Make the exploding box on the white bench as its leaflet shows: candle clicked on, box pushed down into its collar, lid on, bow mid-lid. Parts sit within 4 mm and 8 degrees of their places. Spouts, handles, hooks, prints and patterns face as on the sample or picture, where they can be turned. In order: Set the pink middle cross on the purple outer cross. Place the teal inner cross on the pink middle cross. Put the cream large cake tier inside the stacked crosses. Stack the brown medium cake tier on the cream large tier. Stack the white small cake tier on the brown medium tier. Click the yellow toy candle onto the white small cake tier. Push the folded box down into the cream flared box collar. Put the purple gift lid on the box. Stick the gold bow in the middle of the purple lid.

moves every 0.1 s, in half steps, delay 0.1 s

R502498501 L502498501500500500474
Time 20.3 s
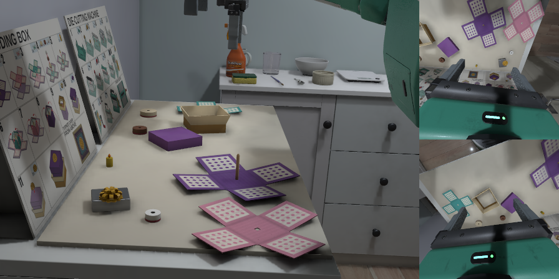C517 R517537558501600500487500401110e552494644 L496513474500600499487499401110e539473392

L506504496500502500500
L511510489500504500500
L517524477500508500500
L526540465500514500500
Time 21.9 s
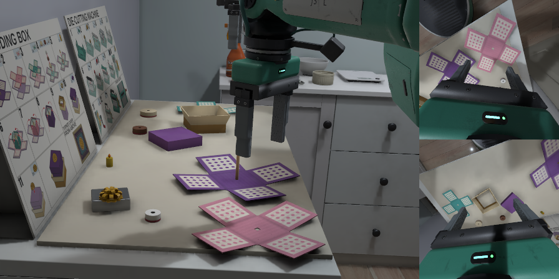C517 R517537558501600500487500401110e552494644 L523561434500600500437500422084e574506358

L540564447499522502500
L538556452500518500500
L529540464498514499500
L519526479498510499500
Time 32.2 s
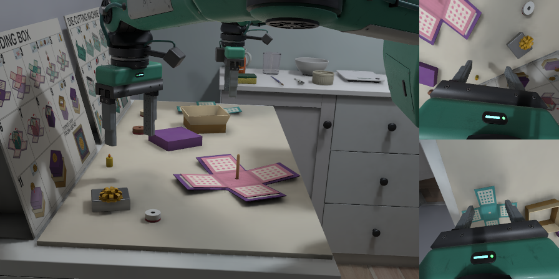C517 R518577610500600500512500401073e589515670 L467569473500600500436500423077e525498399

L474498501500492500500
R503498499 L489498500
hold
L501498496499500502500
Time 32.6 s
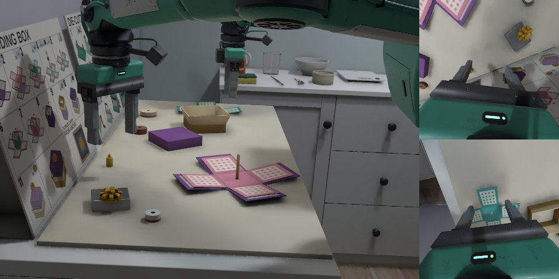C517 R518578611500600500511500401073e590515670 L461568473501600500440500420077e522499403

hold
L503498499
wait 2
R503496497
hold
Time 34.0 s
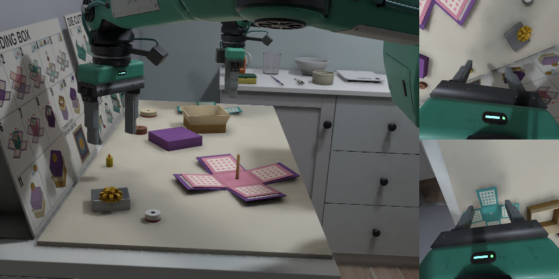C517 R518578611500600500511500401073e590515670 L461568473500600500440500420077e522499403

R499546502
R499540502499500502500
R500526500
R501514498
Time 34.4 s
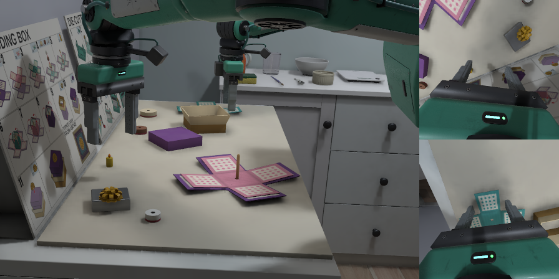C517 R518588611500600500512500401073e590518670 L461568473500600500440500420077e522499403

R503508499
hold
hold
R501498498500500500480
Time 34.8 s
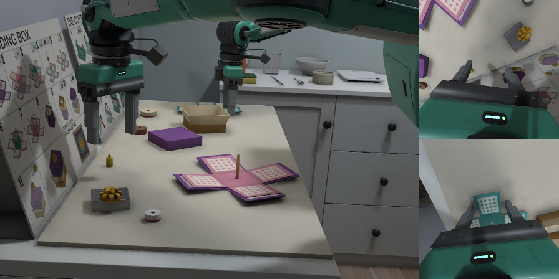C517 R518590611500600500512500401073e590519670 L461568473500600500440500420077e522499403

hold
hold
hold
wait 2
R502486501
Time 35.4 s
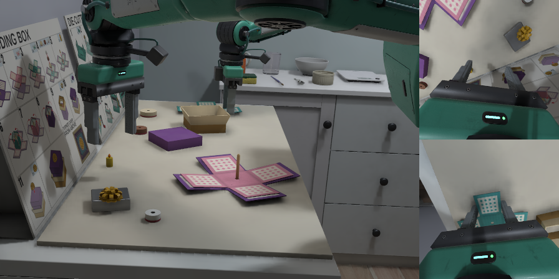C517 R518590611500600500512500401055e589519670 L461568473500600500440500420077e522499403

R502470501
R503448499
R503430493
R505430470500498500500
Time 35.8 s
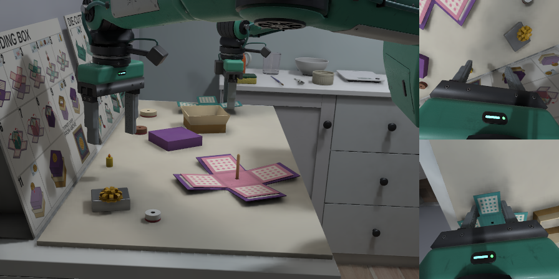C517 R518584611500600500512500401055e590517670 L461568473500600500440500420077e522499403

R508442441500496500500e461480485
R511466416501494498500e442484478
R513486400500494500500e429494467
R515496394500494500500e423500460
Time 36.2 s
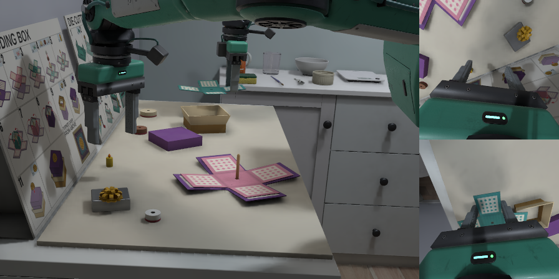C517 R519572600500600500515500401055e583513668 L461568473500600500440500420077e522499403

R514498396500494500500e421500455
R514500396500492500500e419502448
R515500394500492500500e420502441
R512498395498494499500e420504435
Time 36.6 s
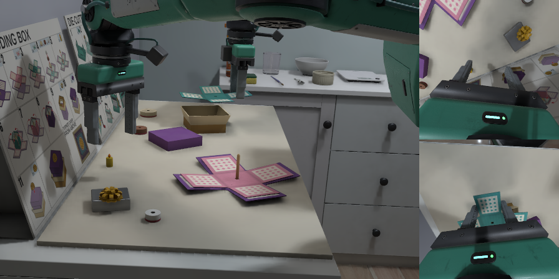C517 R522571573500600500521501402055e562513655 L461568473500600500440500420077e522499403

R511498397498494499500e424502430
R513500398500492500500
R514500396500492500500
R514498396498494499500
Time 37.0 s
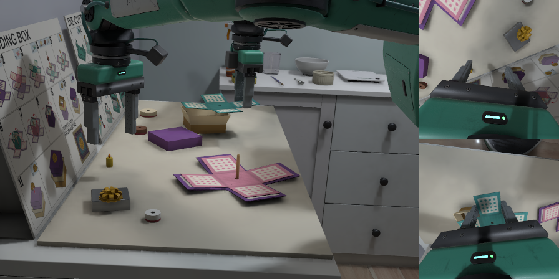C517 R523571553500600500525500403055e549513642 L461568473500600500440500420077e522498403

R513498398497494501500
R511500397499492502500
R512500395500492500500e449496403
R513498398500494500500e458496403
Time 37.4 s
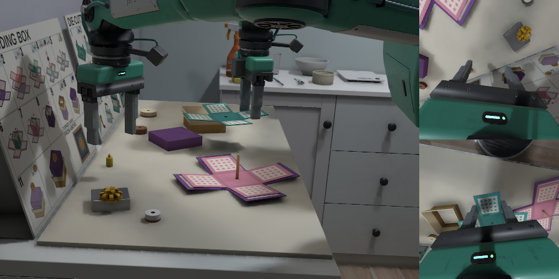C517 R526572530500600500530500405055e535514622 L461568473500600500440500420077e522498403

R513498398499494502500
R513500398499492502500
R513500400497492501500
R512498408498494499500
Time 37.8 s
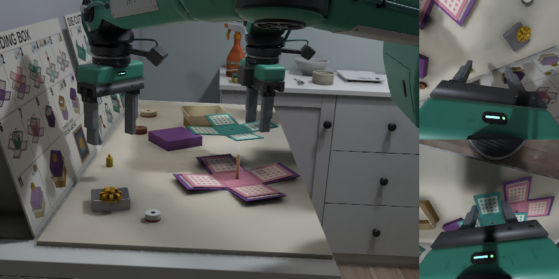C517 R529572503500600501536501407055e525514593 L461568473500600500440500420077e522498403

R510498423500496500500
R508498445499496502500
R505498470
R502498488
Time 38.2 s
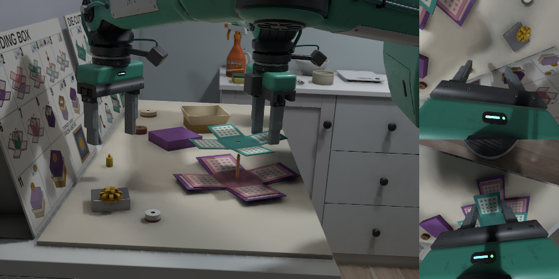C517 R530572489500600501539501408055e524514581 L461568473500600500440500420077e522498403

hold
hold
hold
hold
hold
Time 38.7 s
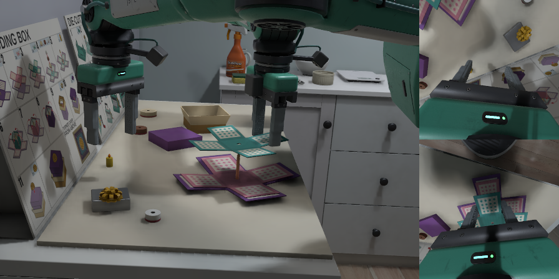C517 R530572487500600500539500408055e524514580 L461568473500600500440500420077e522498403

R502498505
hold
hold
hold
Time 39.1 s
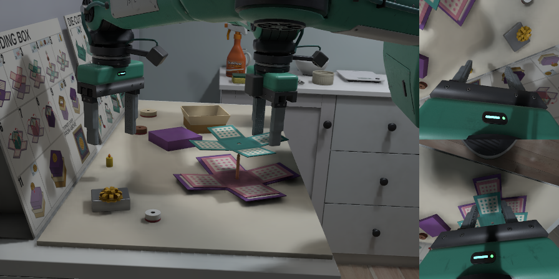C517 R530572487500600500539500408055e524514580 L461568473500600500440500420077e522498403

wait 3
R504506501
R504516500
R503520499
R503520499500498500500
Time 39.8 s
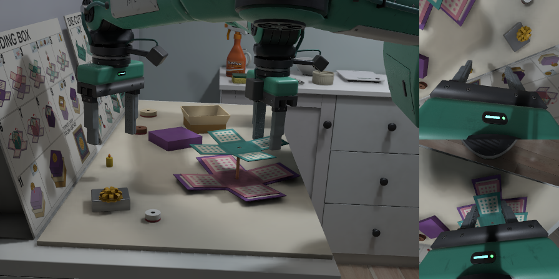C517 R530574487500600500539500408055e524515580 L461568473500600500440500420077e522499403

R504522501
R504524501
R502532501
R501540503
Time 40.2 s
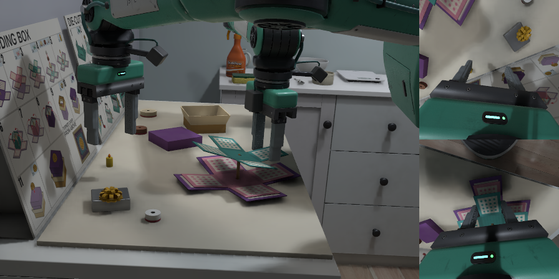C517 R531580487500600500540500408055e524518580 L461568473500600500440500420077e522498403

R501534503
R501524503
R502514501
R502508501
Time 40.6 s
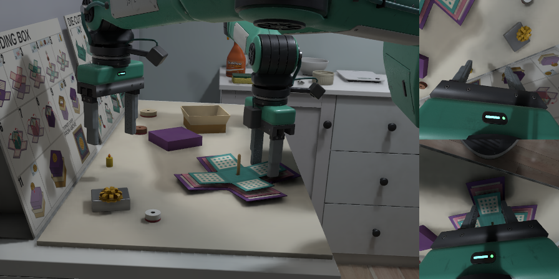C517 R530587487500600500540500408055e524522579 L461568473500600500440500420077e522498403

hold
hold
hold
R503498503500500500512
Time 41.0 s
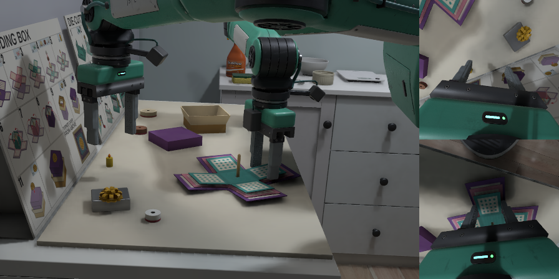C517 R530588487500600500540500408055e524523579 L461568473500600500440500420077e522498403

hold
R502498501
hold
hold
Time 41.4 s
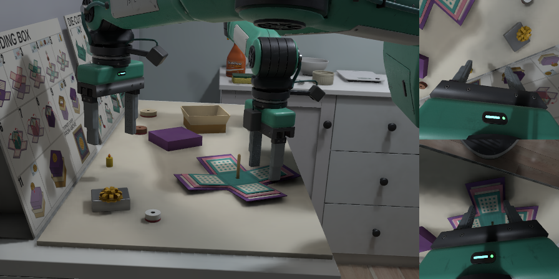C517 R530588487500600500540500408067e524523579 L461568473500600500440500420077e522498403

hold
R503486503
R503472503
R502448501
R498430506500502500494
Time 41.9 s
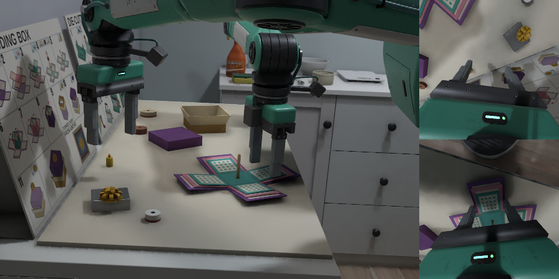C517 R530584487500600500540500408067e524519580 L461568473500600500440500420077e522499403

R482436536500508500500
R462454565500514500500
R449474583498518499500
R447490589498520499500
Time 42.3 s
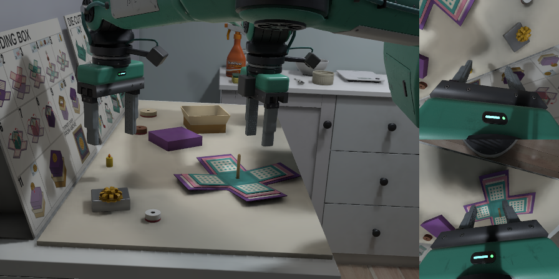C517 R526572494500600500534500406061e524514587 L461568473500600500440500420077e522499403

R446498591500520500500
R447498589502520501500
R447498589502520501500
R447498589500520500500
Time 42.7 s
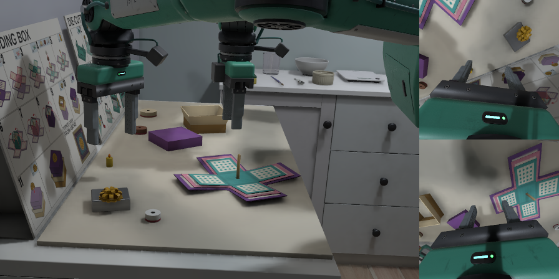C517 R512571516500600500518500402061e530513610 L461568473500600500440500420077e522499403

R447498589500520500500
R447498589500520500500
R447498589500520500500
R447498589501518503500
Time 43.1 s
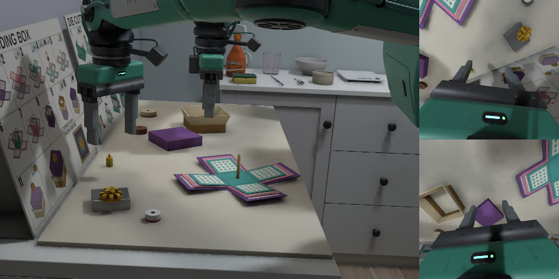C517 R501571534501600500504500400061e535513621 L461568473500600500440500420077e522499403

R447498589501520503500
R447498589500520500500
R445498588500520500500
R444498590502520501500
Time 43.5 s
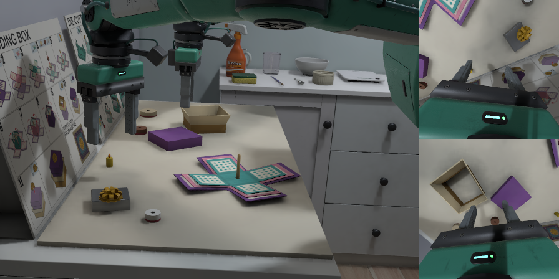C517 R488571556500600499487500401061e542514634 L461568473500600500440500420077e522499403

R447498589502518501500
R447498589499520502500
R445500588499520502500
R448506585502518501500
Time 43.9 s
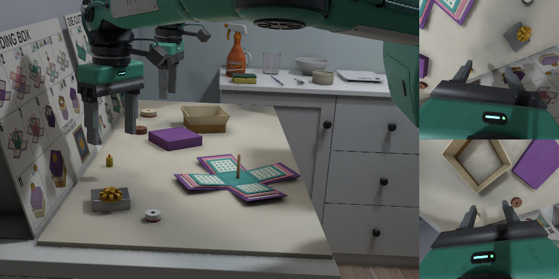C517 R475571576500600499472499404061e546514639 L461568473500600500440500420077e522498403

R454514577502514501500
R461522564500510500500
R475522544499506502500
R490518522501502503500
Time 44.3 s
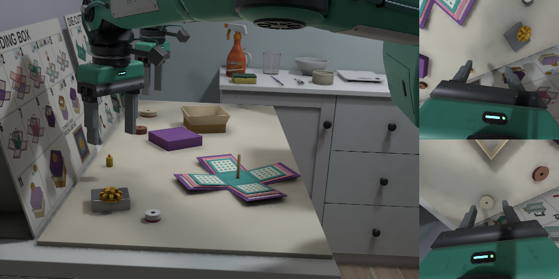C517 R465575592501600499463500407061e547516639 L461568473500600500440500420077e522498403

R497508507
hold
hold
R502498501
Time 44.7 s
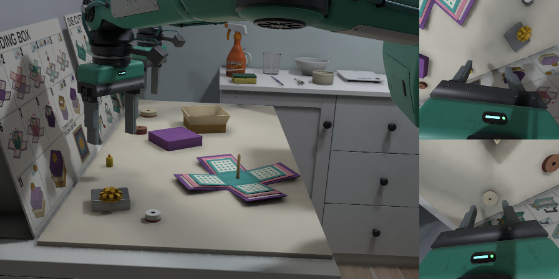C517 R464577594500600500463500407061e547517639 L461568473500600500440500420077e522498403

hold
hold
R503498499
R503498497e494494493
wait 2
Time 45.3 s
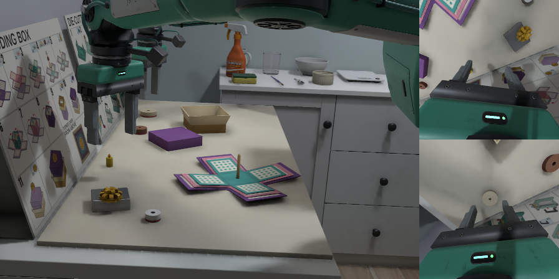C517 R464577594500600500463500407061e546516639 L461568473500600500440500420077e522499403

R502498501
hold
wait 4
R503508499
R503520497
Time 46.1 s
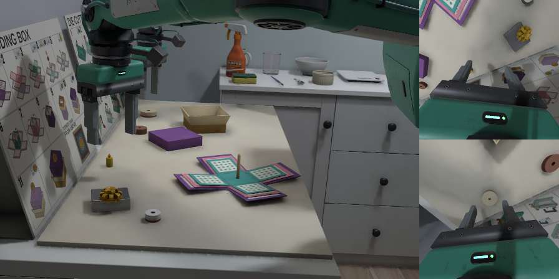C517 R464578594500600500463500407061e546516639 L461568473500600500440500420077e522499403

R503536497
R503546497
R503540499
R503526499
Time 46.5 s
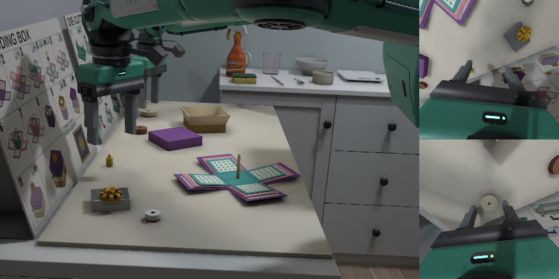C517 R464585593500600500463500407061e546519639 L461568473500600500440500420077e522499403

R503514499500500500500
R503508499
hold
hold
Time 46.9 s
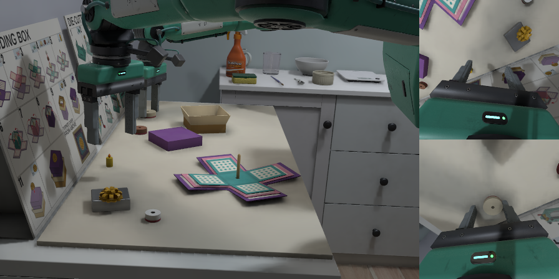C517 R464590593500600500462500407061e546522638 L461568473500600500440500420077e522499403

R502498501500500500480
hold
hold
hold
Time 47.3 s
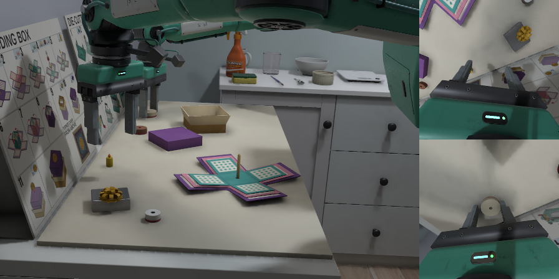C517 R464590593500600500462500407042e546522638 L461568473500600500440500420077e522499403

R503498499500500500497
hold
R503498499500500500496
R502498501500500500508
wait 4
R503488499
R503472499
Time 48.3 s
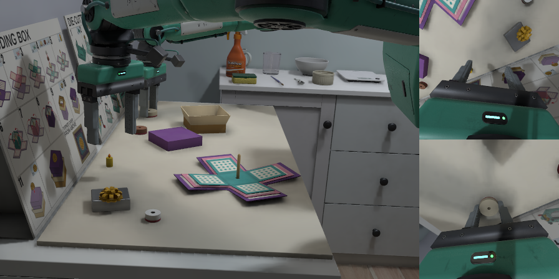C517 R464590593500600500462500407042e546522638 L461568473500600500440500420077e522499403

R503448499
R505432493
R519434467
R532448437
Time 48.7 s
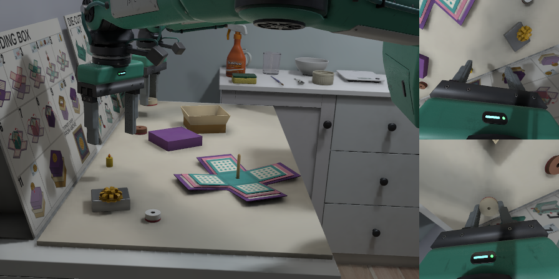C517 R465580592500600500463500407042e546517639 L461568473500600500440500420077e522499403

R542468418
R546486408
R548496407
R548498409
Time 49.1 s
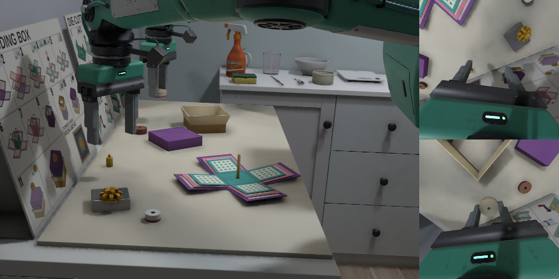C517 R473572575500600500463500407042e544514636 L461568473500600500440500420077e522499403

R548498409
R546500408e474500460
R546500408e472496455
R548498409
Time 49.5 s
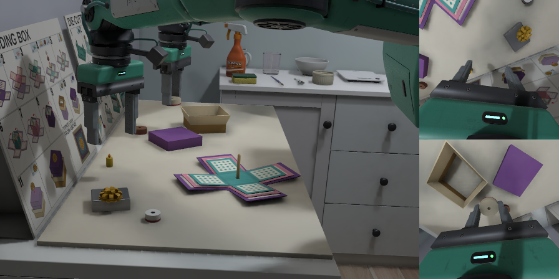C517 R484573552500600500462500407042e538514627 L461568473500600500440500420077e522499403

R548500409
R548500409
R548500409
R548498409
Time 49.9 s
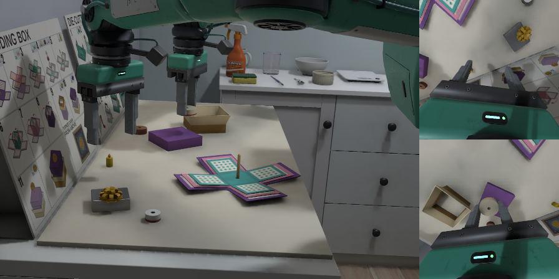C517 R492573534500600501462501407042e533514618 L461568473500600500440500420077e522499403

R545498410
R545500410
R548500409
R548498409
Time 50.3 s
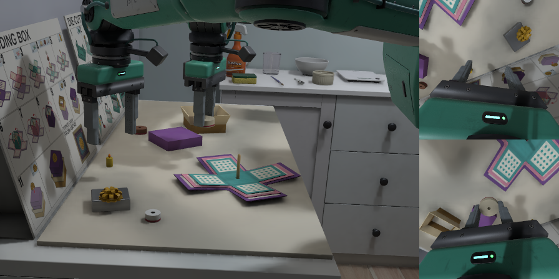C517 R502573514500600501462501407042e528514603 L461568473500600500440500420077e522499403

R545498410
R544498412
R541498419
R536498433
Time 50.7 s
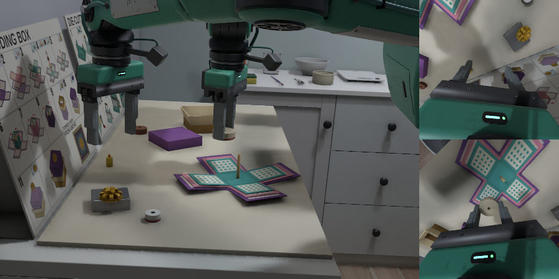C517 R512573493500600501463501407042e524515585 L461568473500600500440500420077e522499403

R526500454
R516500474
R508498490
hold
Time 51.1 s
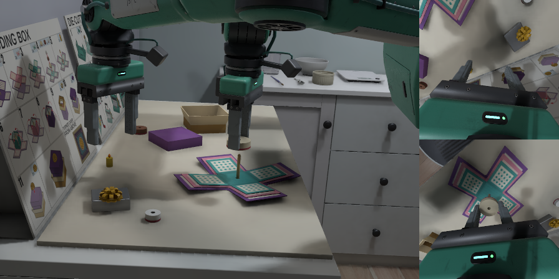C517 R517573481500600501462501407042e524515574 L461568473500600500440500420077e522499403

hold
hold
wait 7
R503506503
R505514504497500501500
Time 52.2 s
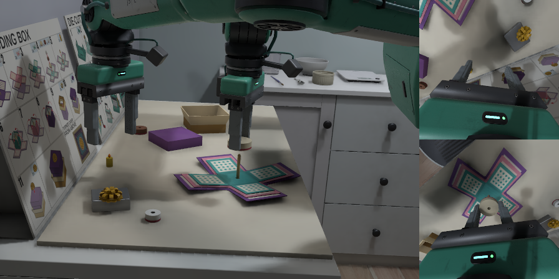C517 R518573481500600500463501407042e524515574 L461568473500600500440500420077e522499403

R505516504
R503516503
R501522503
R502528501
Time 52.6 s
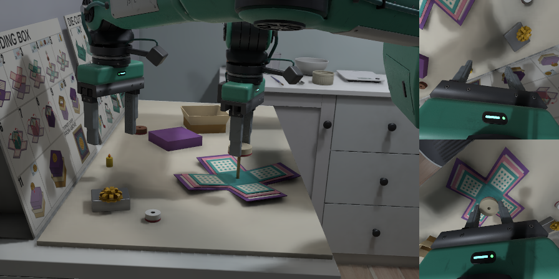C517 R518576482500600499463499407042e524517575 L461568473500600500440500420077e522499403

R502534501
R501536503
R503532503
R504520501
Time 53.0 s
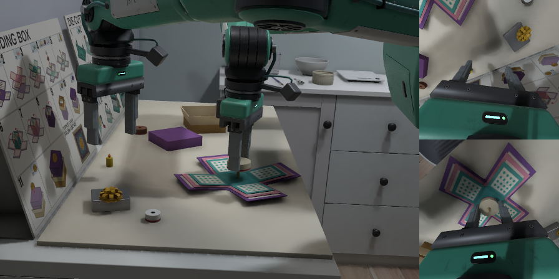C517 R518584482500600500462500407042e524521575 L461568473500600500440500420077e522499403

R502512501
R502506501
hold
hold
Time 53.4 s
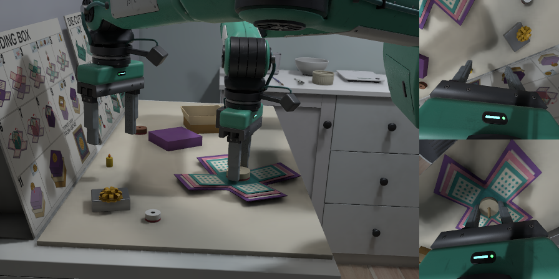C517 R518588481500600499462499407042e524523575 L461568473500600500440500420077e522499403

R501498503500500500514
hold
hold
R504498501
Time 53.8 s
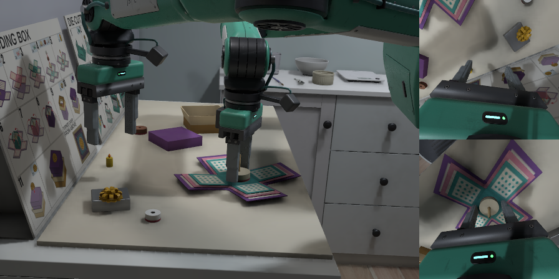C517 R518588482500600499462500407056e524523575 L461568473500600500440500420077e522499403

hold
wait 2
R502486501
R502470501
R501446503
